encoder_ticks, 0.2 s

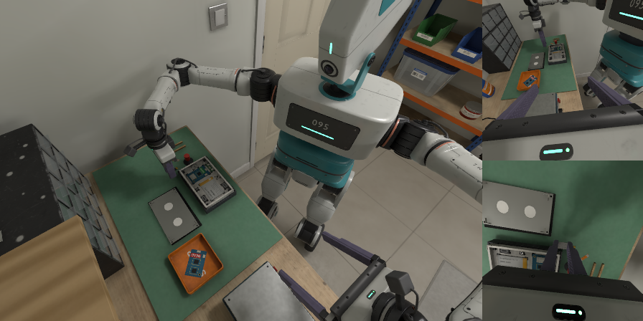R joints 85 77 -77 106 -89 98 -130, 410 -412 938, 0 -1 -100, -35 -94 1, 23. L joints 117 39 -120 71 -11 84 -91, 481 115 1099, -29 -76 -58, -94 35 0, 128. Torso joints 335. Base. Camera 680 64 1648, -51 -32 -80, -53 85 0
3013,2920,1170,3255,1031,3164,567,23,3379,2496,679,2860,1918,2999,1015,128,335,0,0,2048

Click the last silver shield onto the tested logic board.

3035,2920,1194,3327,1065,3204,642,0,3379,2497,679,2860,1918,2999,1015,128,335,0,0,2048
